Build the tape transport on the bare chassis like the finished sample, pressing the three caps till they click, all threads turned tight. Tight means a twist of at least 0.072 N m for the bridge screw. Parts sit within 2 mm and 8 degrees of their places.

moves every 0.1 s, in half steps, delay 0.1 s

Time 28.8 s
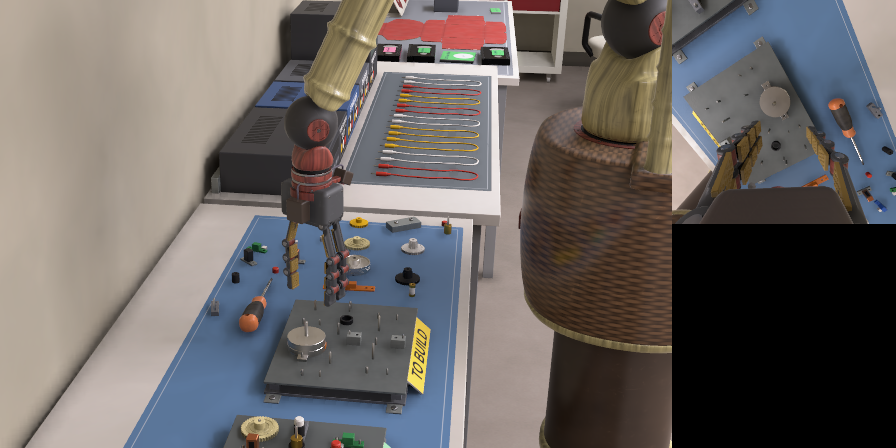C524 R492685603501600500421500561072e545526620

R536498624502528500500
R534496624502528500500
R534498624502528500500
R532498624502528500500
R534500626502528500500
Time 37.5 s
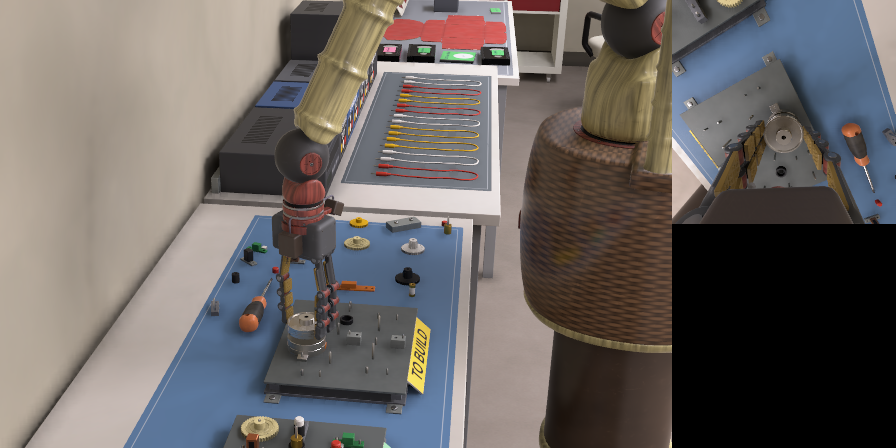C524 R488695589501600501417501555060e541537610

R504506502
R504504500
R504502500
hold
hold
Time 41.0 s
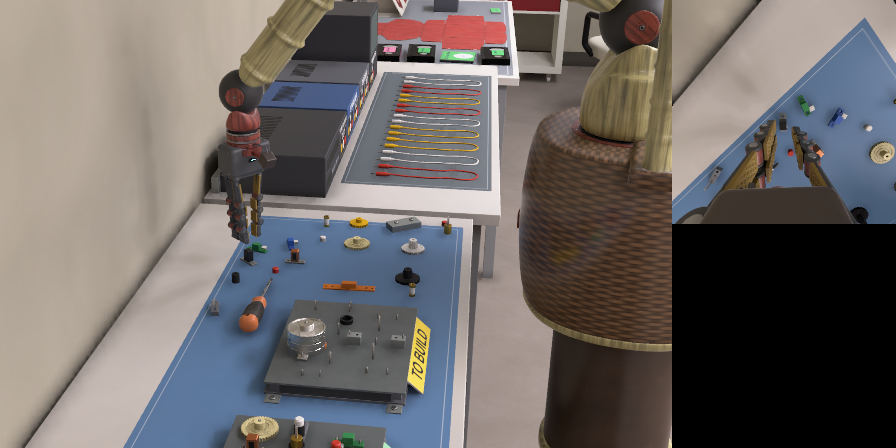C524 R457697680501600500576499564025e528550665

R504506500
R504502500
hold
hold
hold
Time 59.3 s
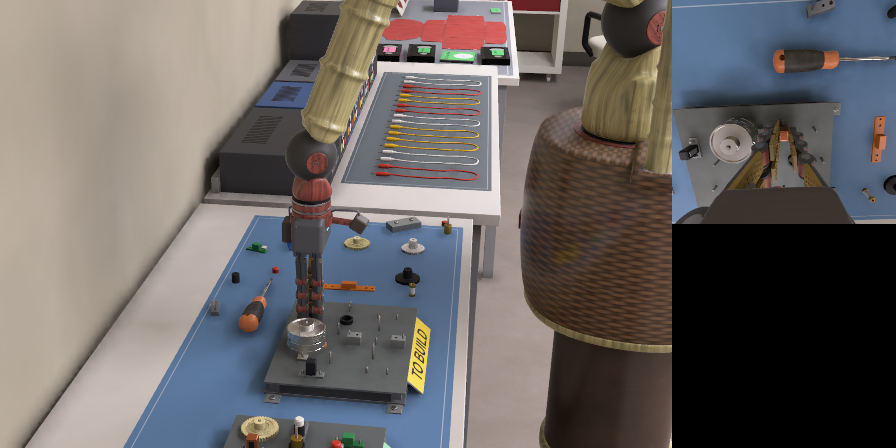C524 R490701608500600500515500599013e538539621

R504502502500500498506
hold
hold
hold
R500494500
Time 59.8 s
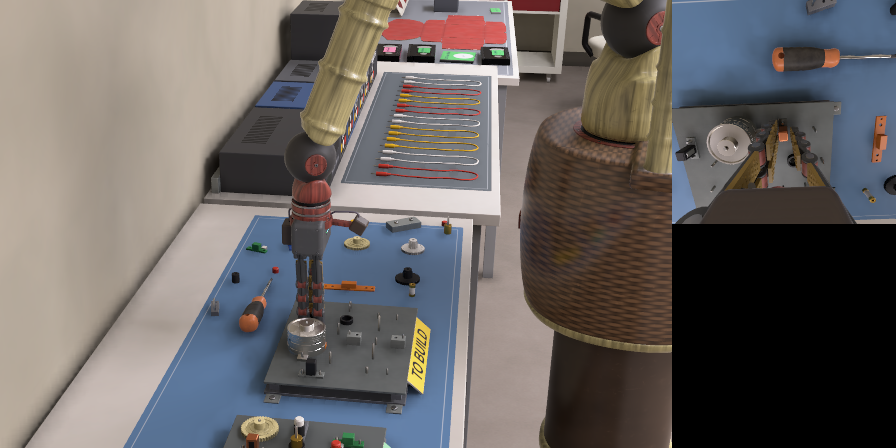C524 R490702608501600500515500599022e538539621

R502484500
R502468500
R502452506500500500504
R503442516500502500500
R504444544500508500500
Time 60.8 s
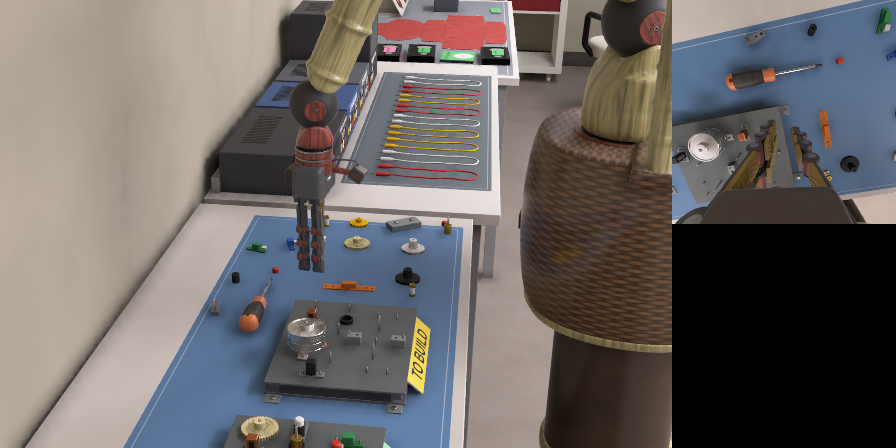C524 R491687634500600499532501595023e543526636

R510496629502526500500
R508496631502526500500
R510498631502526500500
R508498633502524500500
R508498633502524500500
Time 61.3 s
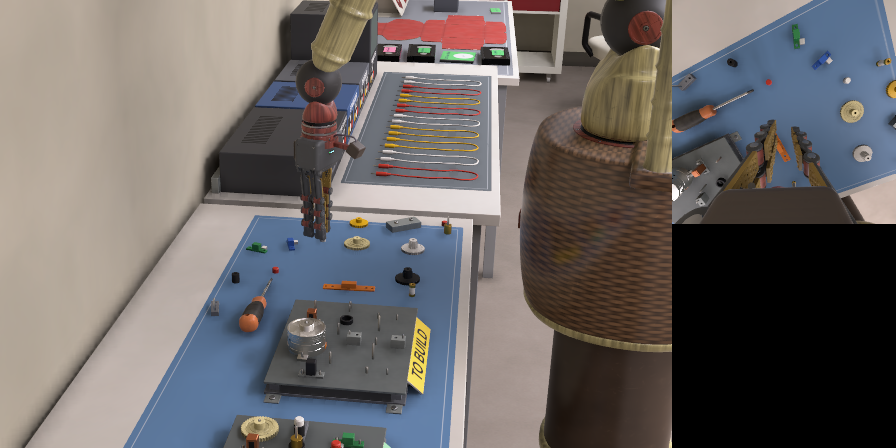C524 R493687668500600499554501584023e544526657

R508496633502526500500
R508498631502526500500
R508498631502526500500
R508504629502524500500
R508514623502524500500
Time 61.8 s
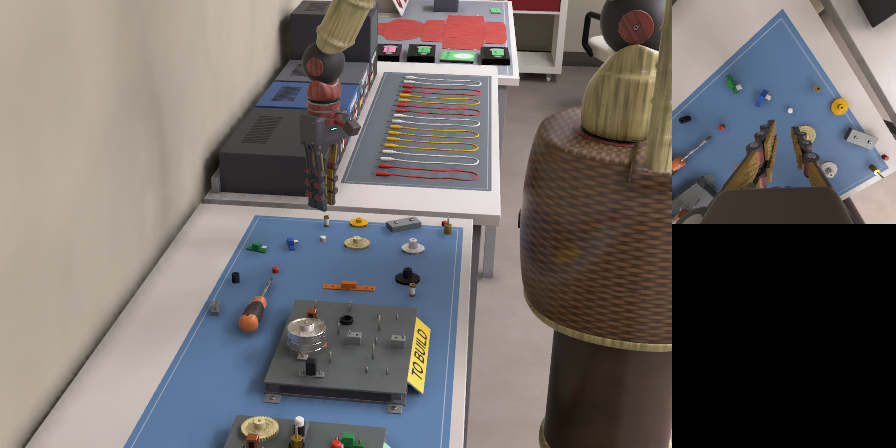C524 R495687703500600499572501570023e547529678

R507530604502520500500
R504542576502514500500
R504546544502508500500
R501538518504504500500
R500524504504502500500
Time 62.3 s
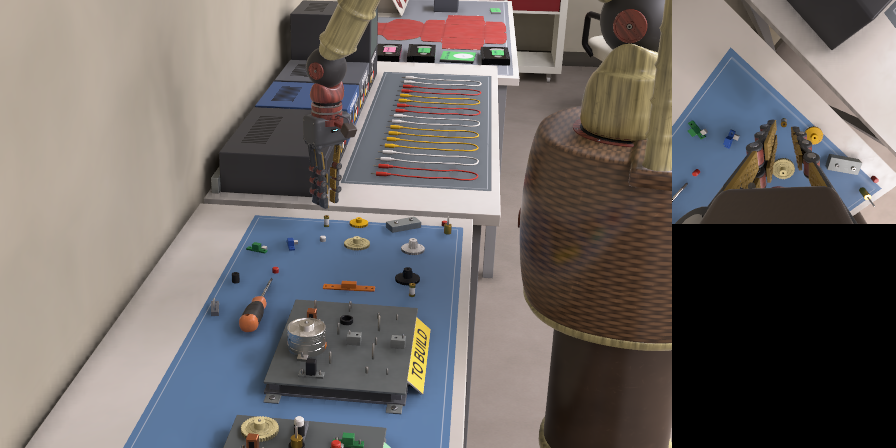C524 R496697724500600499581501559023e547540693

R502510496
R502502498
R502500498
hold
hold
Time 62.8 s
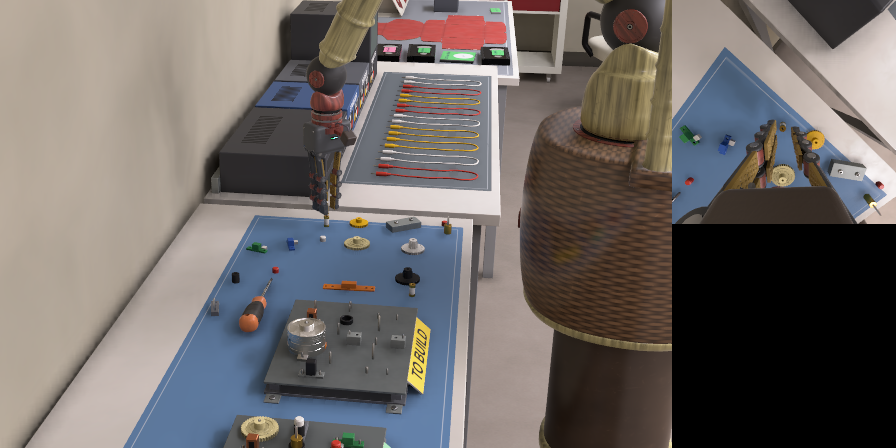C524 R496700724500600500581500559023e546543694

hold
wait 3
R500496496
hold
hold
hold
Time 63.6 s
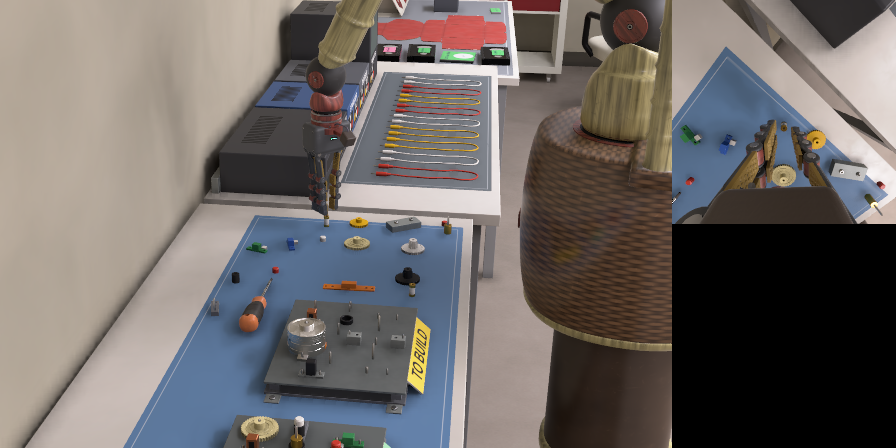C524 R496700724500600500581500559023e545543693

R502510498
R500524498
R500532498498500500500
R500528500
R504524498
R504516498
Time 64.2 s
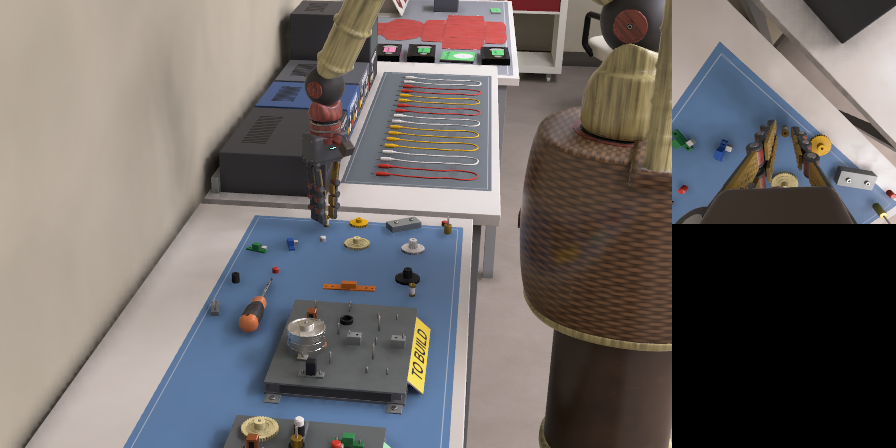C524 R495706723501600499581500559023e544548695

hold
hold
R502498500500500500477
hold
hold
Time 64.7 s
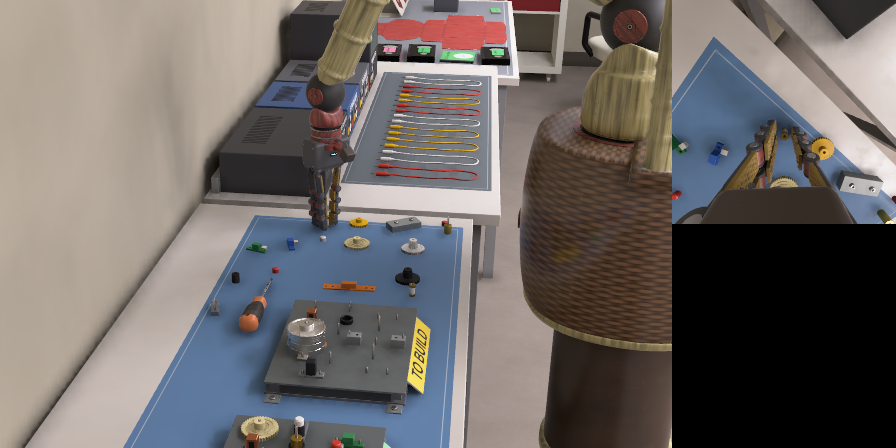C524 R495709723500600499581500559023e543550695

hold
hold
R502496498
hold
hold
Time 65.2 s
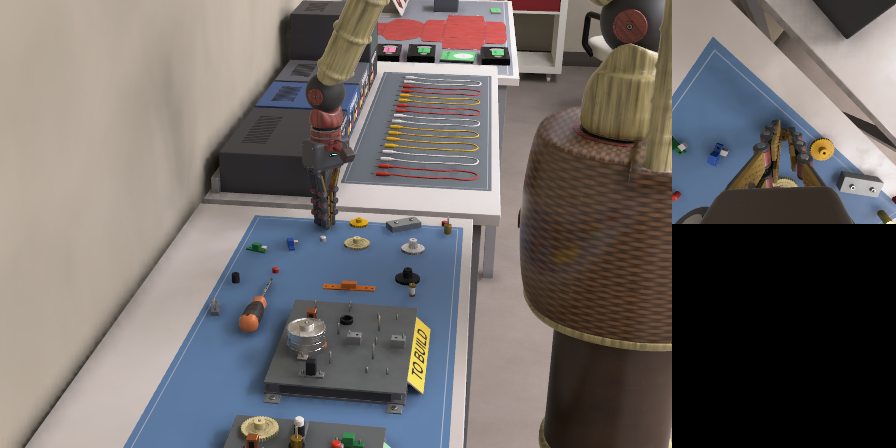C524 R495709723501600499581500559010e543550695

hold
hold
R502474498
R502450494
R501420476
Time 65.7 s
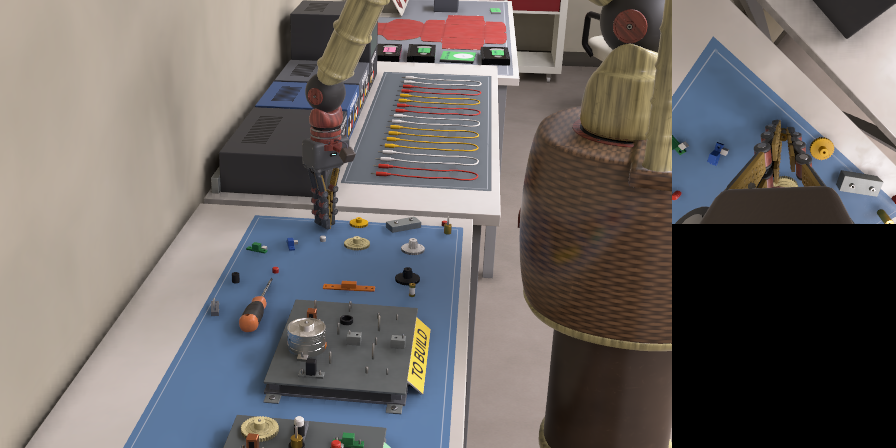C524 R495708723501600499581500559008e543549695

R504406450500498500500
R504416418500496500500
R507442390500494498500
R508472370500494498500
R506488366
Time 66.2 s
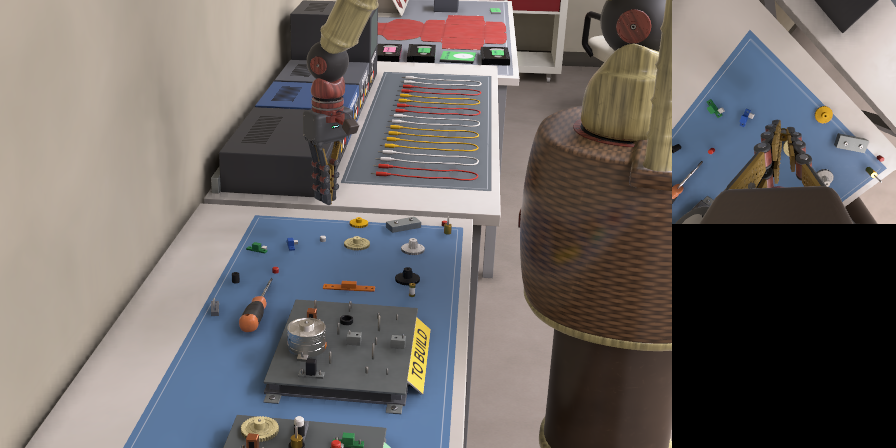C524 R496688708500600500579500561008e548531683

R508498366498496500500
R510498368498494500500
R510498368498494500500
R510496368498494500500
R510498366498494500500
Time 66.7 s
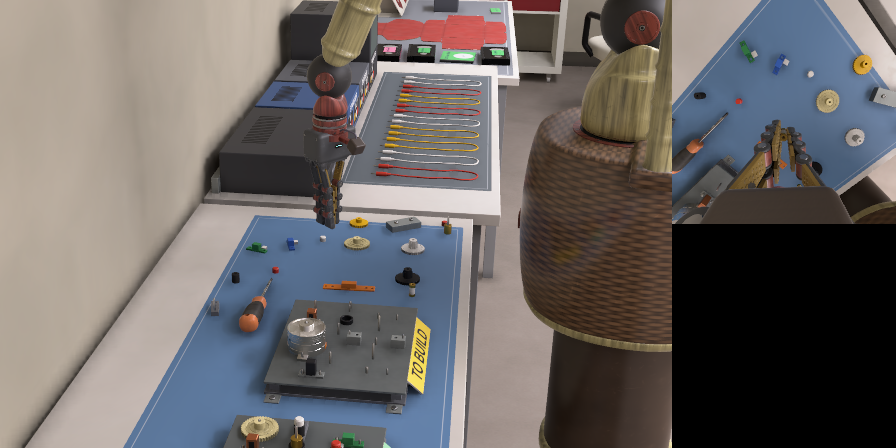C524 R498687673500600501576499565008e546525662

R510498366498494500500
R508498366
R510498368496496500500
R508498368496494500500
R510500368498494500500
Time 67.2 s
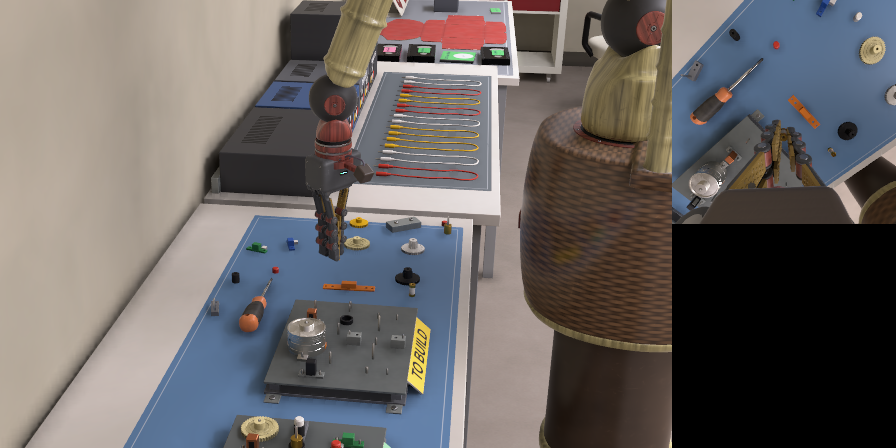C524 R500687638500600501573499568008e546524640

R508502370498496500500
R510508378498496500500
R507518398498496500500
R506526422
R504528454496498502500
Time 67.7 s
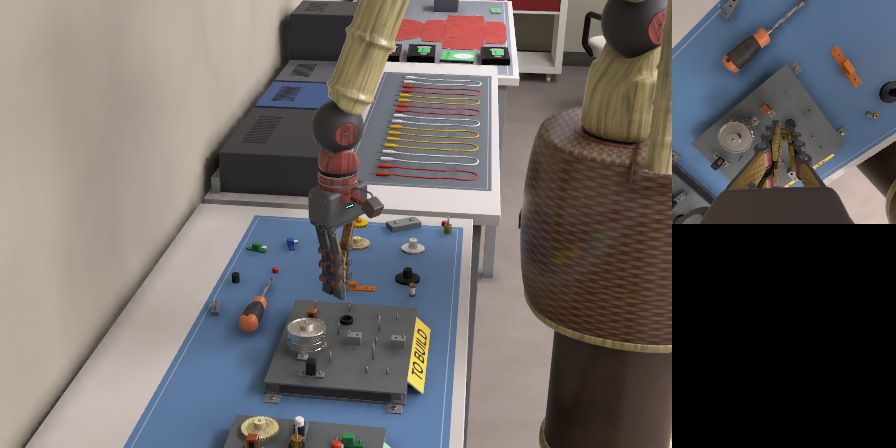C524 R501689606501600502570498571008e547527619

R503524480
R504516496
R502508500
R502502500500500500500
hold
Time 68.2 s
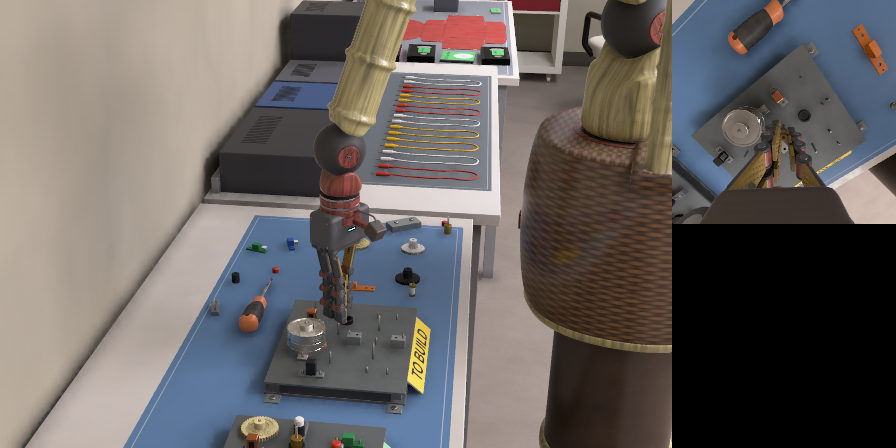C524 R501695599500600500569500572008e545532615

R502498500
hold
hold
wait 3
R504496502
hold
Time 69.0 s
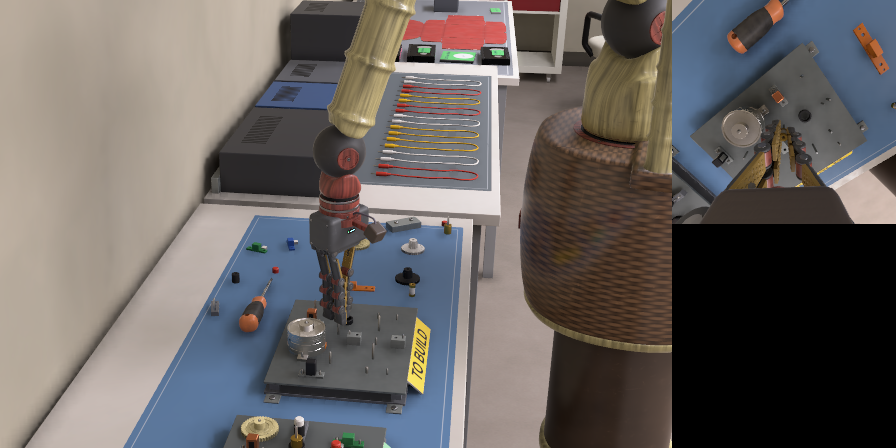C524 R502696599500600500569500572008e545532615

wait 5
R502498502
R502500502
R502502502
R502502502
R502502502
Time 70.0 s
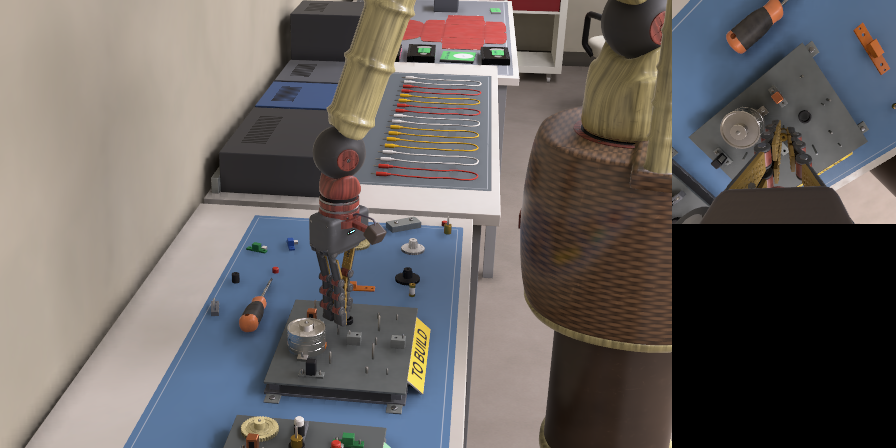C524 R501697600500600500569500572008e545533615

hold
R504500502
R504502502
R504504500
R502504502
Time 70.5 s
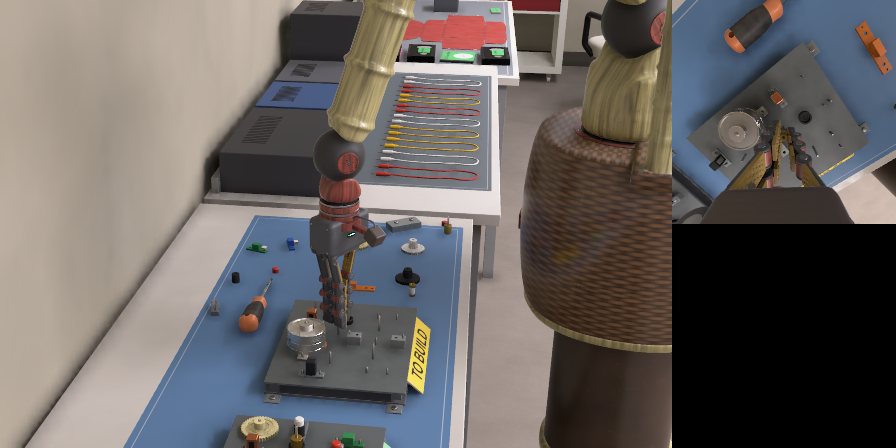C524 R501698600500600500569500572008e544534615

hold
hold
hold
R502504502
R502514502
R504516502
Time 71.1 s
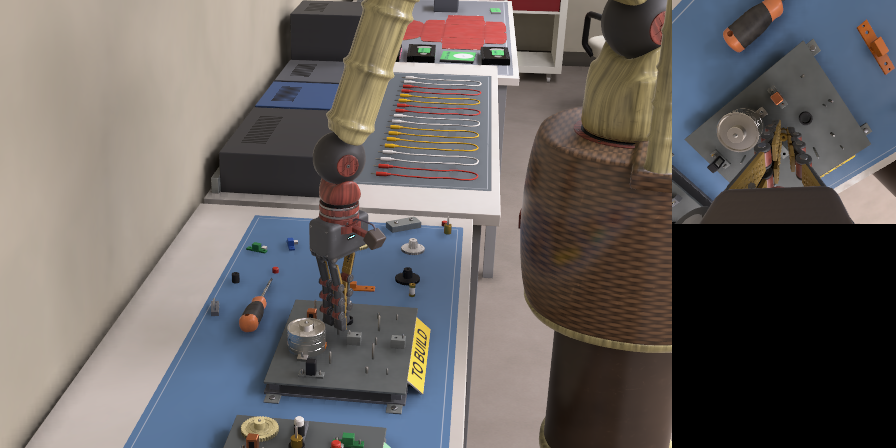C524 R501699600500600500569500572008e544535615

R502512500
R502508500
R504504500
hold
hold
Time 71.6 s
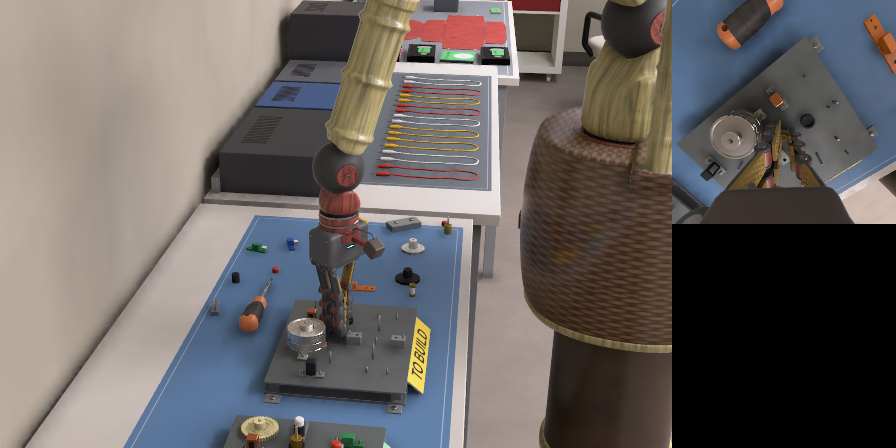C524 R501703600500600500569500572008e542538614

R504498502500500500510
R504498502500500500508
hold
hold
hold
R502500500
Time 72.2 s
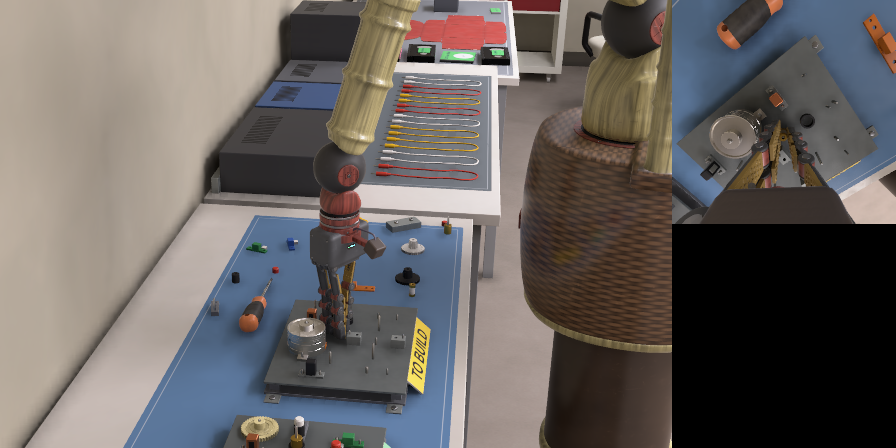C524 R501703600500600500569500572015e542538614

R502492500
R502476500
R502458502
R502446502
R510446508500502500506
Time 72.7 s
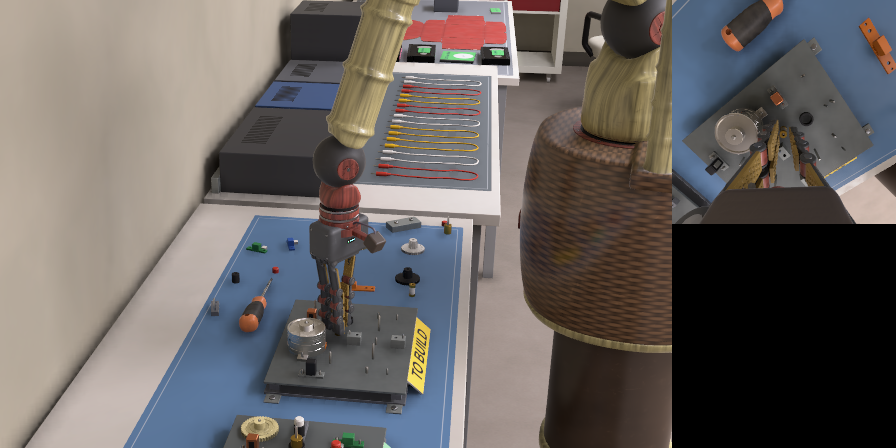C524 R501699600500600500569500572016e544534615

R517450521500504498500
R534460544500508498500
R553472571500516500500
R570484589500520500500
R573490596500522500500
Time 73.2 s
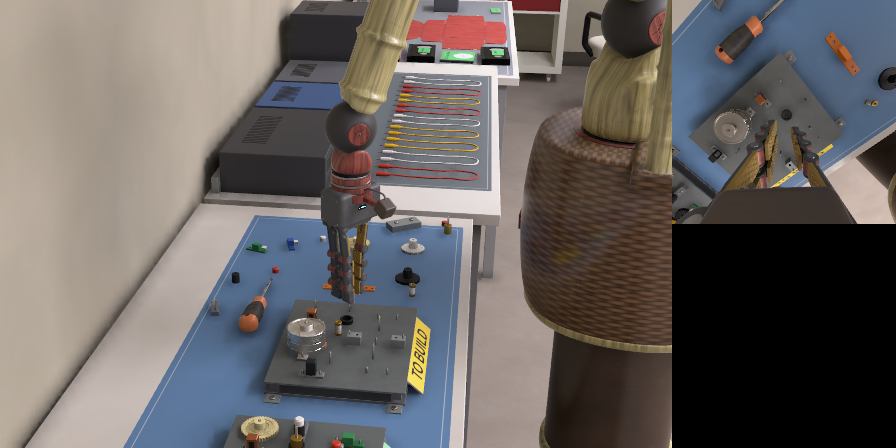C524 R508688608500600500574500567022e550524621

R575496596500522500500
R573500596502520500500
R572508592502520498500
R566520585502520498500
R555532571502516500500
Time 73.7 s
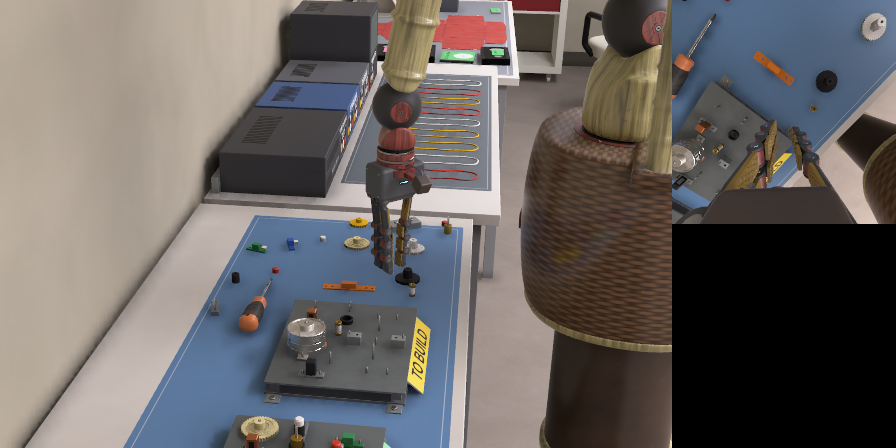C524 R527688633500600500585500552022e555518636

R540542550500510500500
R523542529500506500500
R511534513
R506522504
R504510502
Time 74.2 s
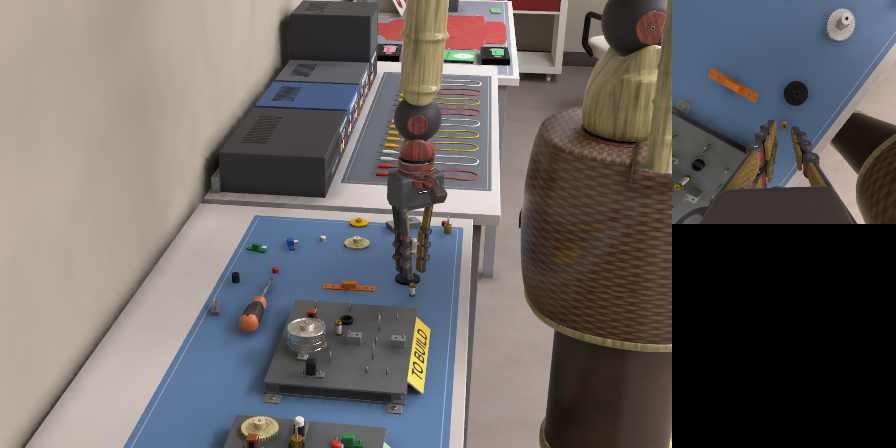C524 R536698644500600500590500544022e551526645

R502504502
hold
hold
hold
R502510500
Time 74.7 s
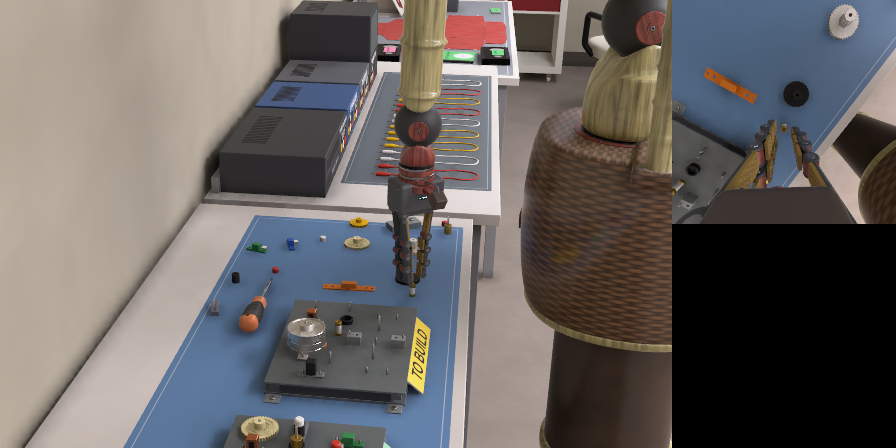C524 R536700645500600500590500544022e550527645

R502524500
R504532500
R502530500
R502524502
R504516502
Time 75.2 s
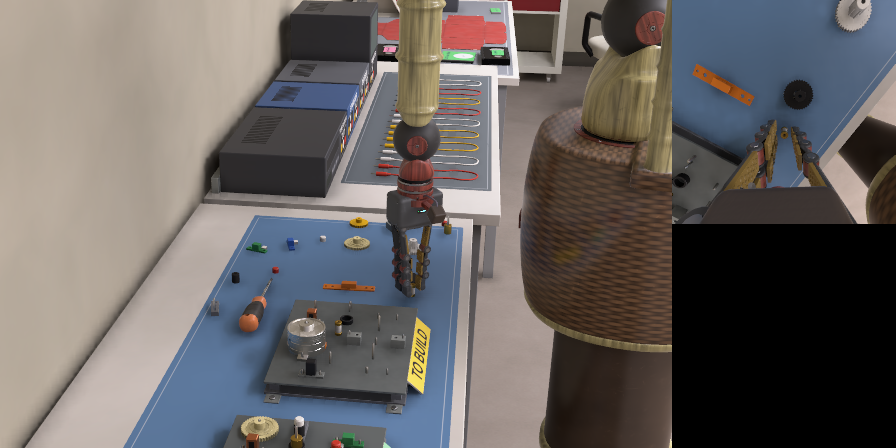C524 R536707644501600500590499544022e547533645

hold
R504500500
R502498500
hold
hold
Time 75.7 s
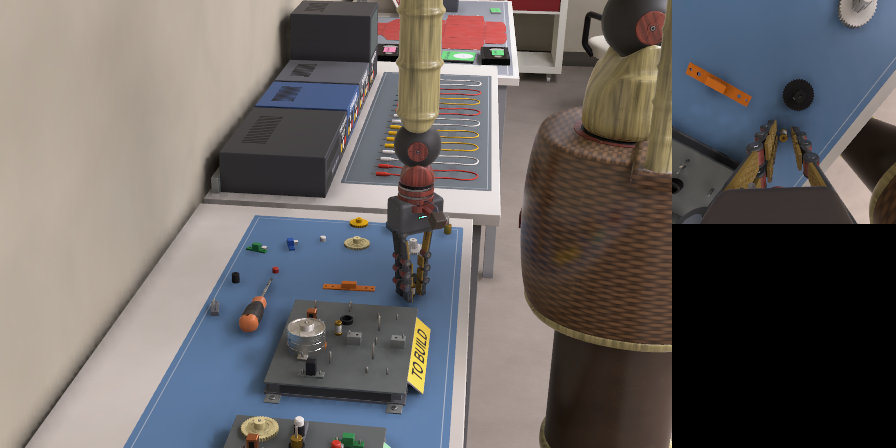C524 R536709644500600500590500544022e546536645

R502496502500500500477
Re538506500
Re540510500
R504498500
Re538508498
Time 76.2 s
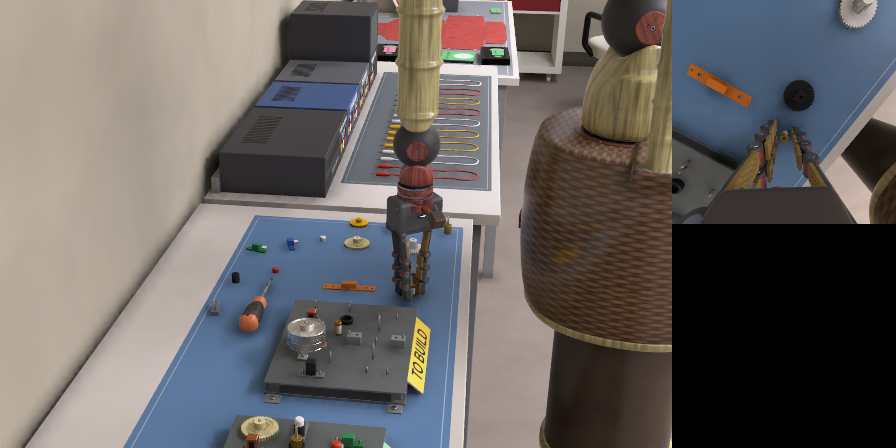C524 R536709645500600500590500544022e546536645

Re540508500
Re540508500
Re540508500
Re540508500
Re540508500
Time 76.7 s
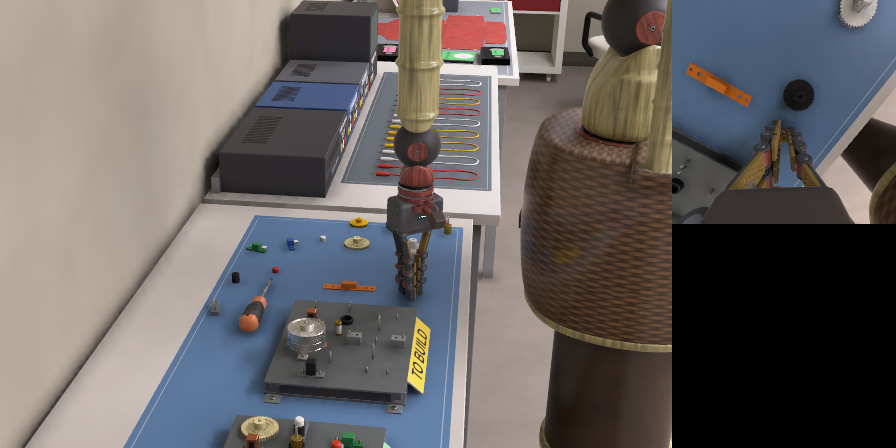C524 R536709644500600500590500544009e546536645

Re540508500
Re540508500
Re540508500
Re540508500
Re540508500
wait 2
R502476500
R500452496e522460495
R493424484500496500500e541440486
R484410467500492500500
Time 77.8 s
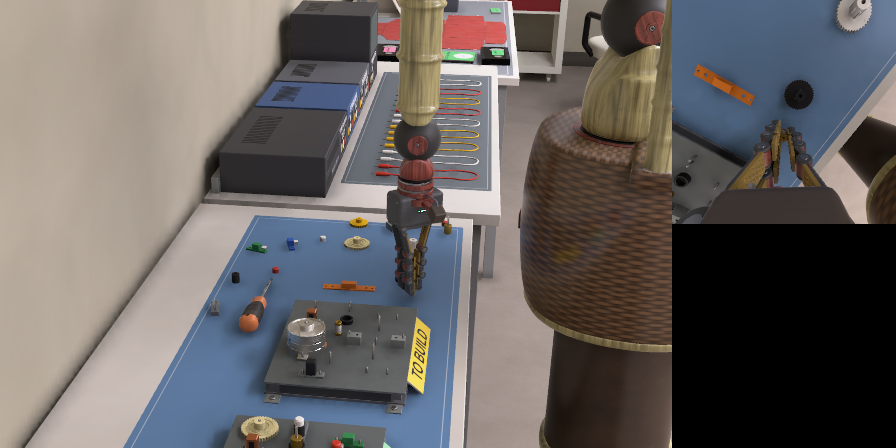C524 R535705644500600500590500544009e549532644

R467418438500486500500
R452440412500480498500
R441466395500476498500
R437484389498476500500
R439496387498476500500
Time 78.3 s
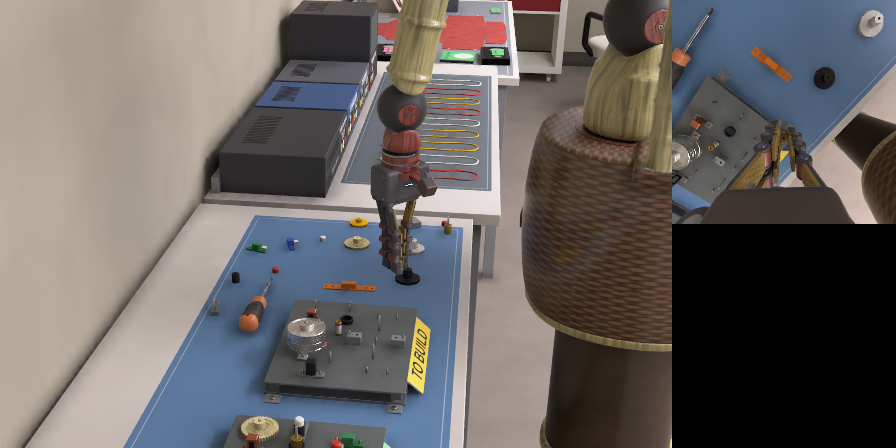C524 R526687626500600501583499556009e557519631

R441498389498474500500
R441498389498474502500
R443498389496474502500
R443502391496476500500
R445508397498478500500
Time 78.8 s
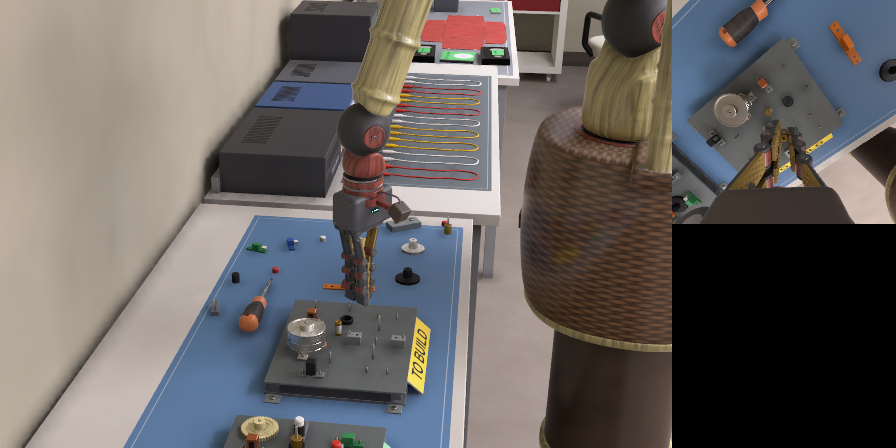C524 R509687597500600501568499574009e553525614

R456520416498482500500
R467526438498486502500
R482528465498490502500
R495524486
R502516498
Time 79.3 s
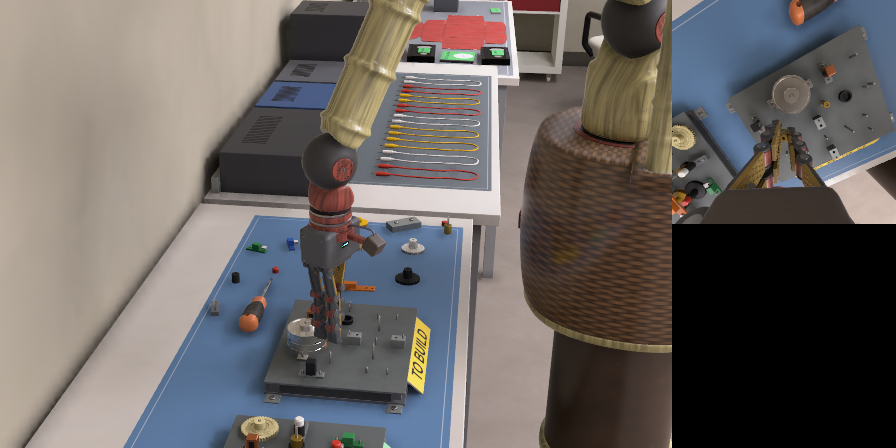C524 R498693577501600501556499583009e548535603

R502506500
R502502500
hold
hold
hold
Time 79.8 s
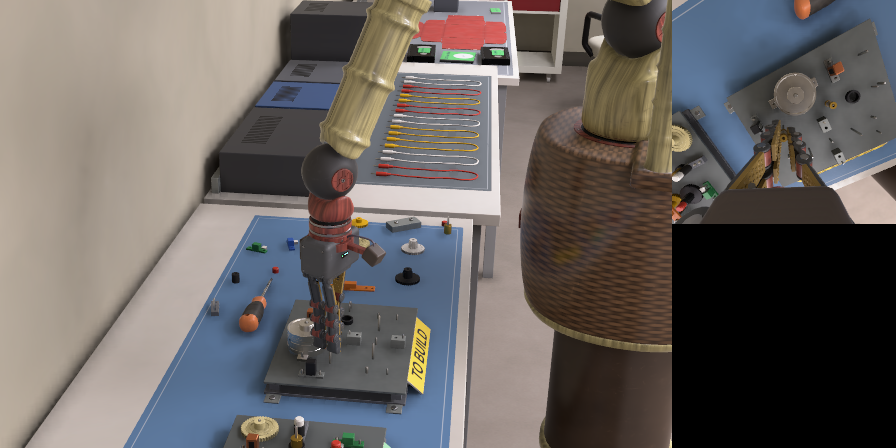C524 R498696577500600501556499583009e547537602

hold
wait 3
R502498502
R502500502
R502502502
R502502502
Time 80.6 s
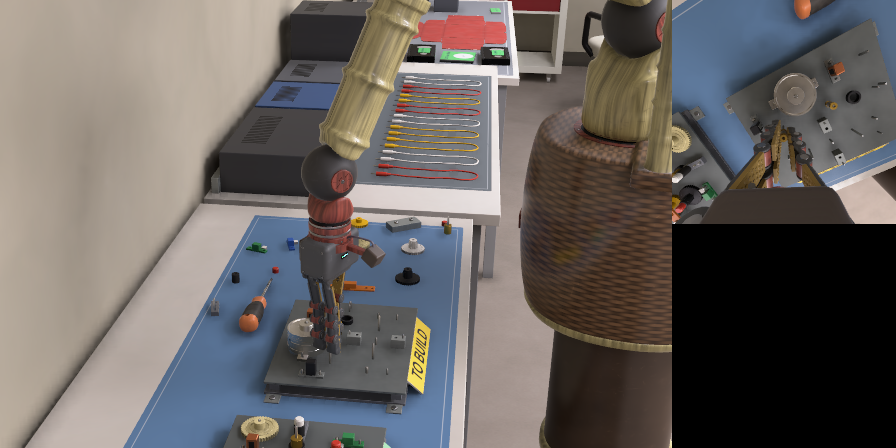C524 R498696577501600501556499583009e547538602

R502500502498500502500
R502500502
R504502502
R504502500
R504502500
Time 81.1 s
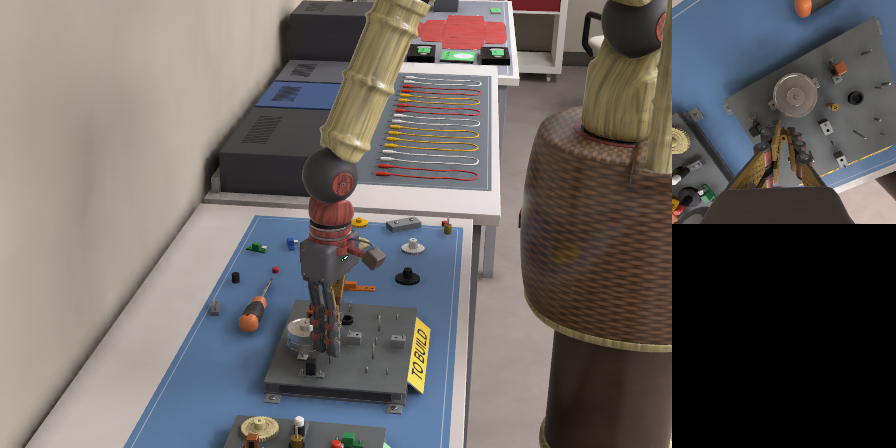C524 R498698577500600500556500583009e547539603

R502502502
R502500502
hold
R502496500500500500500
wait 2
R504504502
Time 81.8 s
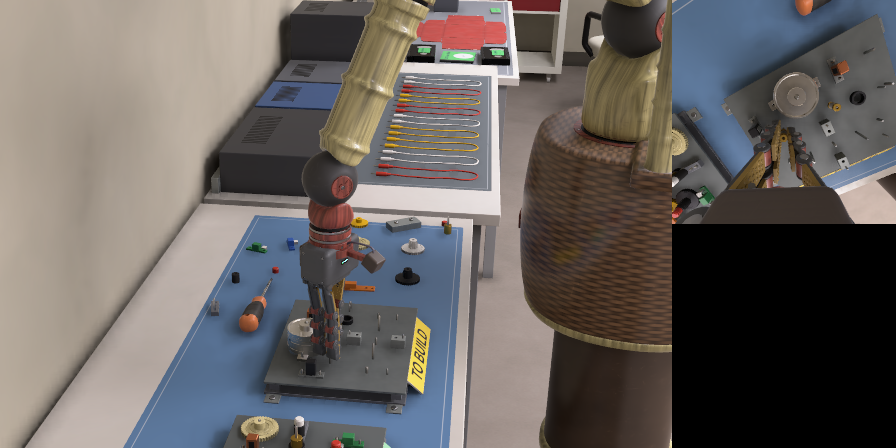C524 R498699577500600500556500583009e546540602

R504514502
R504516502
R502512502
R502506502
R502502502
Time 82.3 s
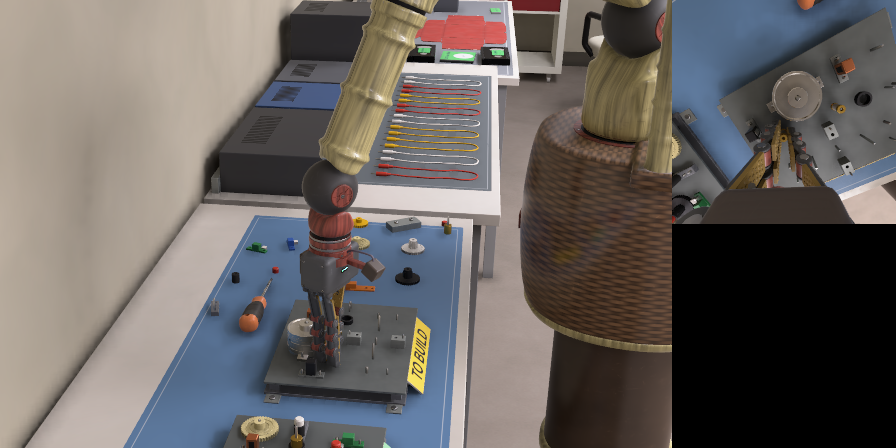C524 R498703577500600500556500583009e545542602

hold
R504498502
hold
hold
R504498502500500500510
R504498502500500500508
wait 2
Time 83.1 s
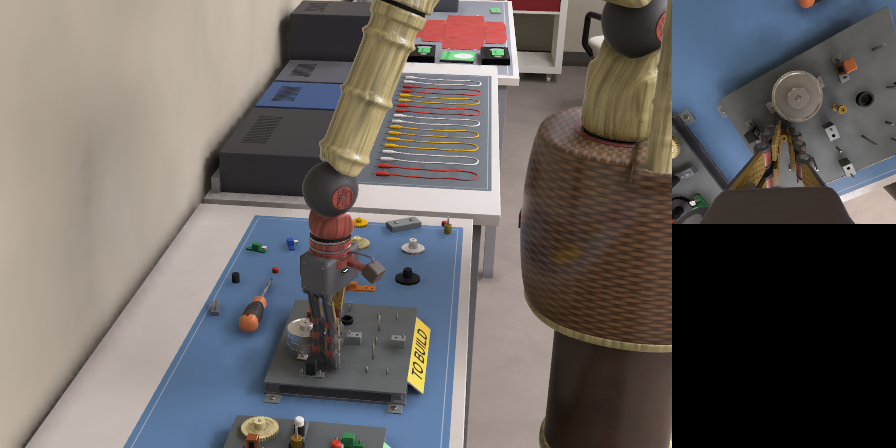C524 R498703577500600500556500583009e545543602

hold
hold
R500488498
R500472498
R500454498
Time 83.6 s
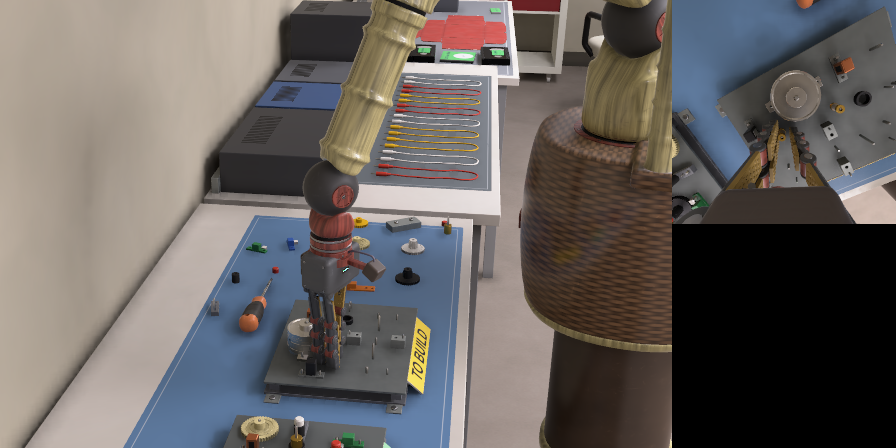C524 R498702577500600500556500583017e545542602

R504446502
R504440510500502500510
R507440526500504498500
R507446554500510500500
R512460591500518500500
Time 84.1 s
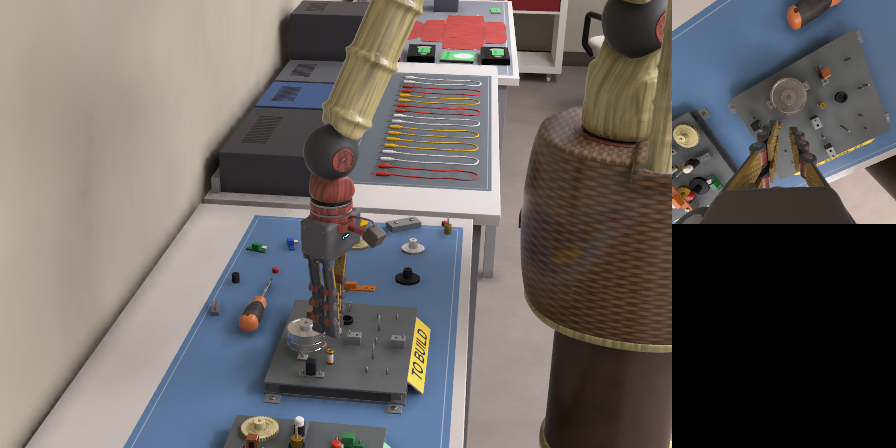C524 R498688580500600499557500582017e549532605

R514476617500524500500
R514488627500526498500
R516496627502526498500
R516498625502526500500
R516498625502526500500
